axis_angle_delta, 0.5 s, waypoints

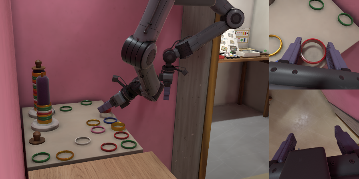R 79 -215 39, 0 0 -100, 0 -100 0, 94. L 351 46 40, 80 -14 -58, -17 -99 0, 58. Base. Camera 28 1309 519, 14 -95 -29, -99 -15 3

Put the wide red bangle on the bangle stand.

right position: 0.0 0.0 0.0
left position: 9.2 7.9 14.1; rotation: 0.01 -0.07 1.00 5.0; gripper: 5.4
base: 0.0 0.0 0.0
